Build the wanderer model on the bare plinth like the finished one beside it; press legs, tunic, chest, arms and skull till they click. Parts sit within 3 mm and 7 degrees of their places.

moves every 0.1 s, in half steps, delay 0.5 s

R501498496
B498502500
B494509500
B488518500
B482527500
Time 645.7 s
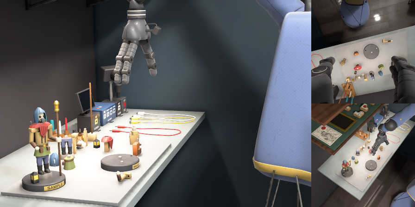C512 R484561659500600499446499416152t500408677i515590678m485590678e561448737

B476535500
B472541500
B468547500
B464552499
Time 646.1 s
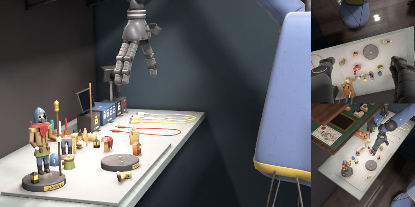C512 R484561655500600499446499416152t500408677i515590678m485590678e561448732

B462555499
B461557500
R500498498 B462557500
B463555500
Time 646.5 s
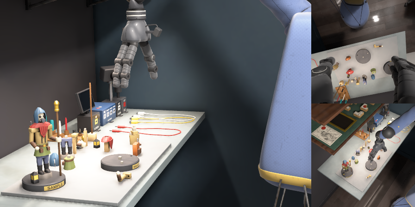C512 R485561636500600499446499416152t500408677i515590678m485590678e561448717

B465551500
B467547500
B472541500
B477534500
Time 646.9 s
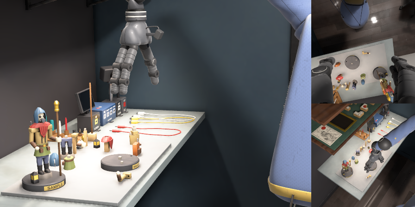C512 R485561604500600499446499416152t500408677i515590678m485590678e562448683

B482526500
B488517500
B494508500
hold
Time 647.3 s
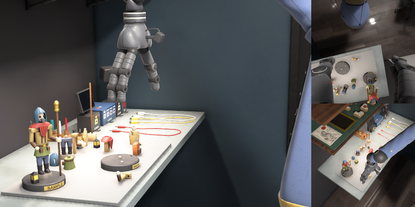C512 R486561580500600499446500416152t500408677i515590678m485590678e563448658

hold
hold
hold
hold
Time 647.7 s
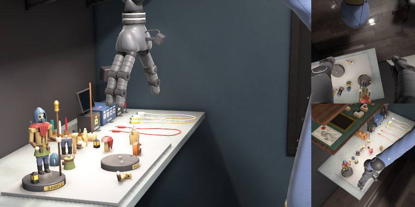C512 R486561570500600500446500416152t500408677i515590678m485590678e563448649

hold
hold
R501500504503504504500t500502500i500498500m500498500
R498504514507508509500t500511500i500489500m500489500
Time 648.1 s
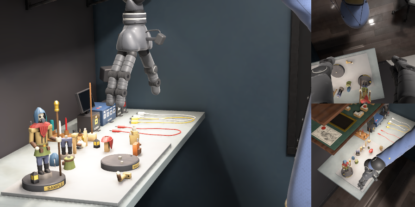C512 R486561571500600499446499416152t500408677i515590678m485590678e563448649

R493510533510512513500t500512500i500488500m500488500
R490516552510512513500t500511499i500489499m500489499
R486520567508512513500t500508499i500490499m500490499
R483524573508512511500t500506500i500489500m500489500e515508532
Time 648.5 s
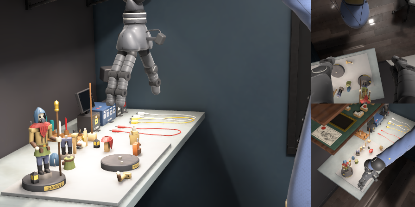C512 R486561571500600499446499416152t500408677i515590678m485590678e564448649

R481524576508510511500t500506500i500488500m500488500e515508532
R483522573508508511500t500506500i500488500m500488500e513510532
R483522573508508511500t500507500i500488500m500488500e512514537
R481522574505508509500t500508500i500488500m500488500e510518537
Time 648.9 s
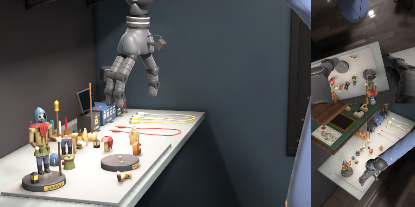C512 R484565582490599506438499422130t500422677i515575678m485575678e566448653

R481524574505508509500t500508500i500488500m500488500e510518537
R481524576505508509500t500509500i500488500m500488500e510520537
R481524574505506509500t500509500i500488500m500488500e509522535
R481524574505506509500t500510500i500488500m500488500e509522535
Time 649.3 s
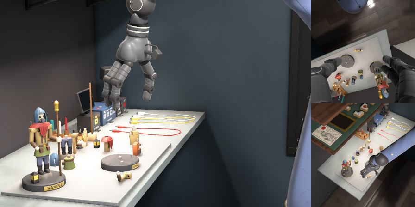C512 R479570599484598512433498426108t500430677i515561678m485561678e570450660

R481524574505506509500t500510500i500488500m500488500e507524535
R481526574505506509500t500510500i500488500m500488500e508526537
R481528574505506507500t500511500i500488500m500488500e508528537
R481526574505508507500t500512500i500488500m500488500e506528536
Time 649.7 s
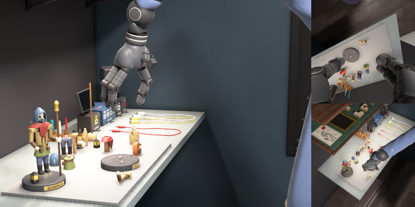C512 R475575614479597515429496429087t500439677i515549678m485549678e571453666

R481526574504508510500t500512500i500488500m500488500e507528535
R481528574504506510500t500512500i500495500m500495500
R479528574504506510500t500512500i500495500m500495500
R479528572505506509500t500512500i500497500m500497500
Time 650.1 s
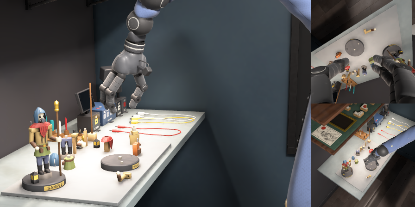C512 R470582632474594520426493433058t500452677i515533678m485533678e574459675

R480530570505506509500t500505500i500499500m500499500e503532530
R481532572504506510500t500503499i500496499m500496499e505532530
R480532570504506510500t500504500i500499500m500499500e504546540
R480534570504506510500t500503500i500498500m500498500e505570556
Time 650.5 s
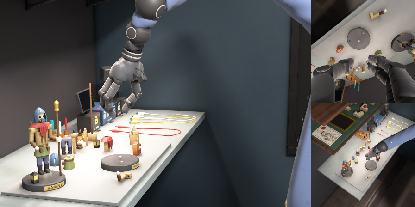C512 R466587647470593522424490436036t500465677i515524678m485524678e576463681

R478536570504506510500t500505499i500497499m500497499e504570554
R479538572504506510500t500503500i500500501m500500501
R478538566504504510500i500499500m500499500
R477540562504504510500t500504499i500497499m500497499e504562538
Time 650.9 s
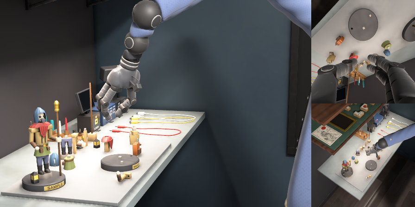C512 R460595665465590527421487440024t500473676i515520678m485520678e577472690

R477544562505506509500t500501500i500501500m500501500e503578544
R477550560504506510500
R474554555504506510500t500499501
R473552545504504510500
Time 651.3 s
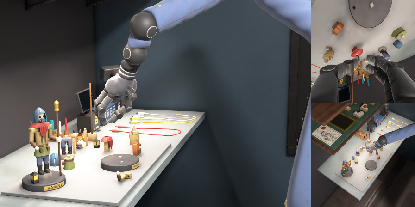C512 R455604681460587530420483443019t500478676i515520678m485520678e578484699

R476542530503502508500
R484528517e488526504
R492512503
R498500498
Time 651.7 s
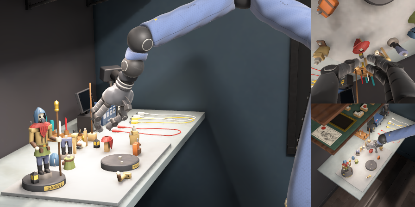C512 R450615695457584533418479446018t500479676i515520678m485520678e578497706

hold
hold
hold
hold
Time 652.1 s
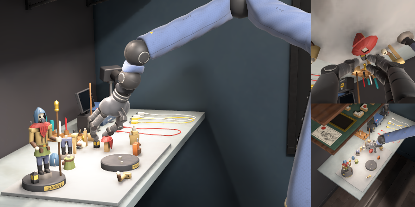C512 R446622700455582535418477447019t500479677i515520678m485520678e576503707

R499494494
hold
R501494494
hold
hold
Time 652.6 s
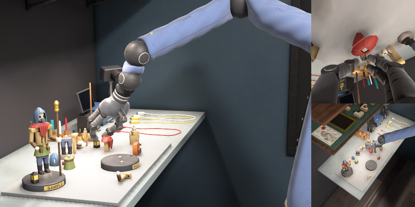C512 R446622700454582535419477447019t500479677i515520678m485520678e576503707

R496504503500502500500
R491514507
R487522510
R487524510
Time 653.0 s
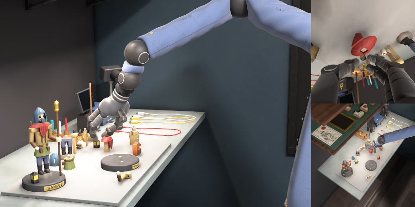C512 R446622699454582535419477447019t500479677i515520678m485520678e576502707

R489520508
R491512505500500502500
R496504501
hold
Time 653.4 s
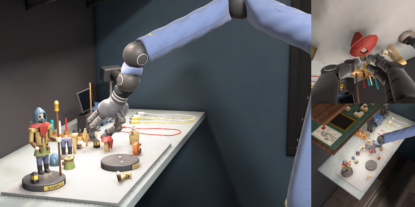C512 R444625701455582535418477447019t500479677i515520678m485520678e574505707

hold
Rt500504500i500497500
Ri500494498
Rt500504500
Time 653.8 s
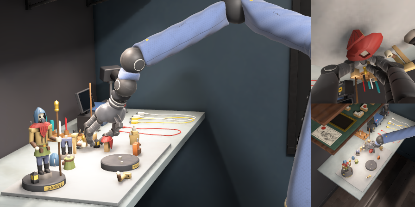C512 R442628703454582535418477448019t500479677i515520678m485520678e573508707

Rt500503500i500494498
Ri500494498
Rt500504500
Rt500505499i500495498
Rt500506498
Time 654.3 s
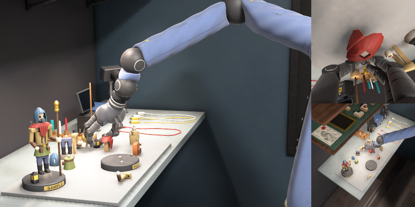C512 R442629703454582535418476448014t500482677i515517677m485520678e573508707

Rt500506497
Rt500505497
Rt500504498
hold
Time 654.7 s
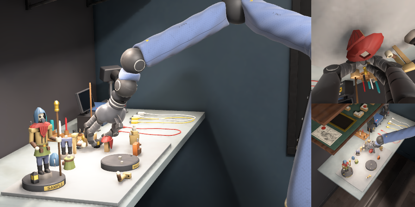C512 R442629703454582535418476448012t500483677i515514676m485520678e573508707

hold
R499484496
R501468494e503484495
R503446477500496500500e507470493
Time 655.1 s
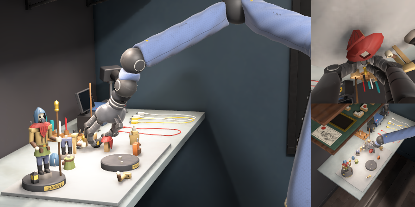C512 R442629703454582535418476448010t500485676i515515677m485520678e573508707

R503432457500492500500e509466493
R510434432500490500500e509466493
R517444414500488500500e509468493
R528460405498486500500e511472494
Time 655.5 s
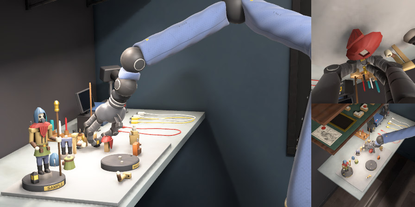C512 R442627702454582535418476448010t500485676i515515677m485520678e573508707

R540474403498486500500e516476498
R548488406500486502500e514486502
R552494405500486502500e512490502
R554502405500486500500e506494501
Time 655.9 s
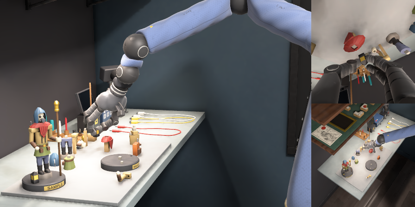C512 R444613689451581532422476442010t500485676i515515677m485520678e576498705

R554506405500488500500e497496496
R552510403500490500500e489496492
R550516403498490500500e482498489
R543522410498490500500e473504484
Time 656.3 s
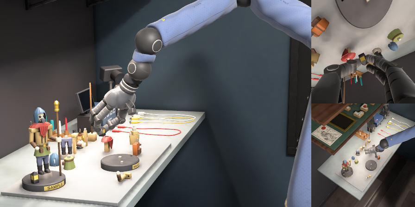C512 R452610672447581527428475435010t500485676i515515677m485520678e579493705

R534526420500492500500
R522528444
R512524472500498500500
R504514489
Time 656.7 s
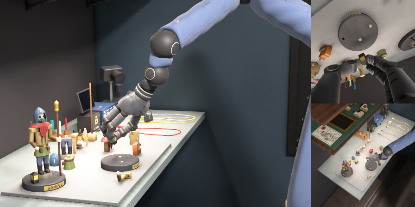C512 R465612649444580522435474428010t500485676i515515677m485520678e577490702

hold
hold
R500500498498500500500
R500504500494500501500
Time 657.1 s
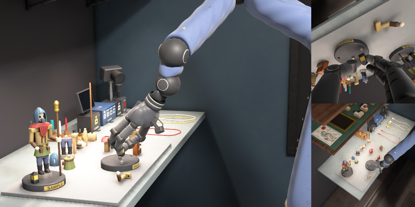C512 R471618637443580520438474426010t500485676i515515677m485520678e571492699

R500506500494498501500
R500504500496498501500
R500504498
R499506496
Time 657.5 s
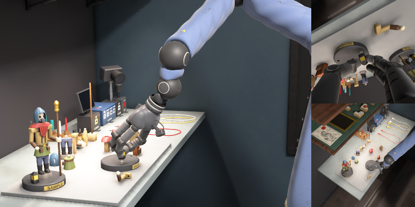C512 R471619637443580519438473426010t500485676i515515677m485520678e571493699

R499506496
R502504498
R502504498
R502506498
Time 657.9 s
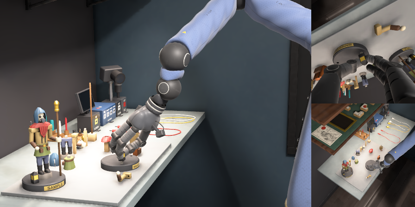C512 R471621638443580516439471427010t500485676i515515677m485520678e573495702

R500506498
R500506498e501506504
hold
hold
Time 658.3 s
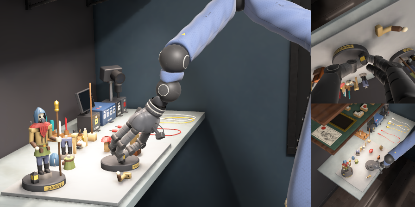C512 R471622637443580516439471427010t500485676i515515677m485520678e572497702

hold
Rt500499500i500496498
Ri500499499
Ri500501500m500501500
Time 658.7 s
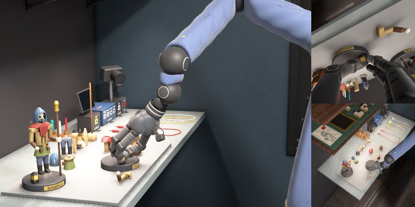C512 R470624637443580516439471427010t500485676i515515676m485520678e572497702

Rt500499500i500503501m500503500
Rt500497500i500504501m500504500
Rt500496500i500504500m500505500
Rt500491500i500506500m500503500
Rt500490501i500504501m500500499
Rt500490501i500503501m500499500
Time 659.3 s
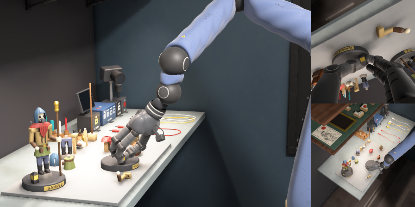C512 R470624638443580516439471427012t500484676i515516676m485521678e572497702

Rt500491501
R502500498t500492501
R506494497t500493502i500501501
R509488495
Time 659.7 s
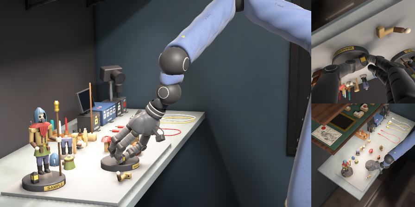C512 R470624638443580516439471427019t500481676i515520677m485525678e572497702

R513482494
R515476494t500502500
R515476492t500505500
R513480492
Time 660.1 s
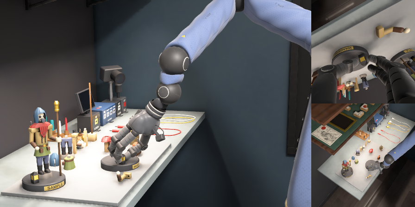C512 R471624637443580516439471427027t500474675i515523678m485524678e572497702

hold
hold
hold
hold
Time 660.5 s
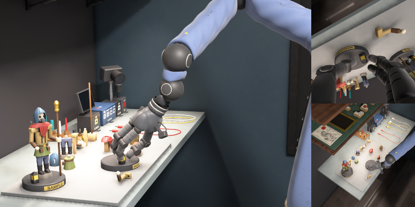C512 R473621637443580516439471427032t500469677i515524678m485524678e574495702

R504492497500498498500t500497500i500503500m500503500
R504486497503494495500t500496500i500505500m500505500
R491482505506486489500e507482495
R474482514509478478500
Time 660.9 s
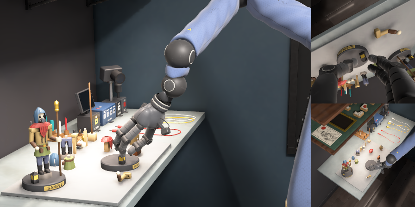C512 R474618636443580516439471427027t500474677i515524678m485524678e575493702

R450478528512470472500m500501500
R433476539512466470500
R422478544510466472500e472492476
R418480547508466474500e461492468
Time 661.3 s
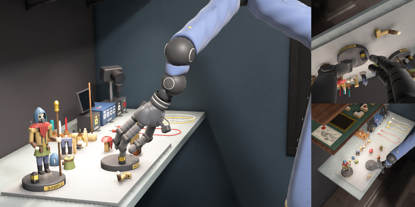C512 R475617637444582515441473424033t500471677i515527679m485527678e575492702

R416480545506466475500e449496459
R416482547504466475500e442500452
R417484549505468477500e433504446
R415482550503468479500e425508437
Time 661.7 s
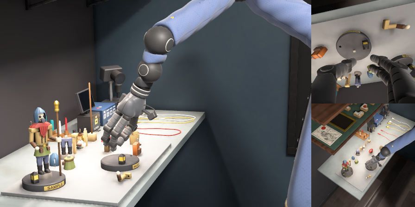C512 R461613645460591511458492409036t500470677i515529679m485529678e572488697

R415484552503468479500
R417484553503466479500
R425486550501466480500e406544417
R436492544499468480500e403560412
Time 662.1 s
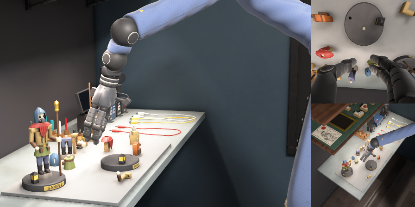C512 R445610654474596506479501402036t500470677i515529679m485529678e564486690

R456502531498474484500e421558423
R476506516500482490500e445548444
R493504505501490496500
hold
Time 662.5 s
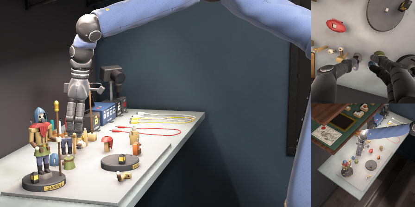C512 R426607667491600501508502400036t500470677i515529679m485529678e542491670

hold
hold
hold
hold
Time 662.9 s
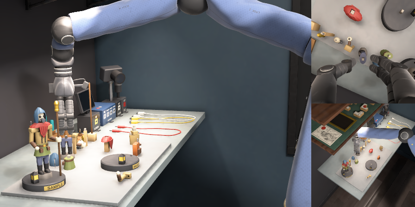C512 R419609672500600499522499403036t500470677i515529679m485529678e531499659

hold
R504498497
hold
hold
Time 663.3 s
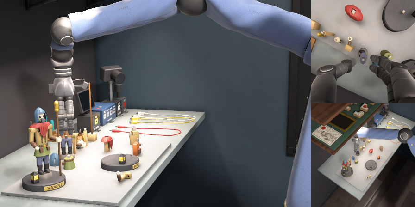C512 R419609671500600499523499403036t500470677i515529679m485529678e531499659

hold
R502508498
R502518500e488532504
R502528500e487544508
R502530500e487542506
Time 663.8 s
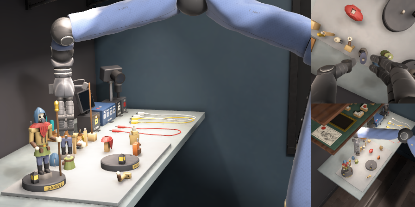C512 R420609672500600499523499403036t500470677i515529679m485529678e531499659

R502528498
R502516498
hold
R501500496
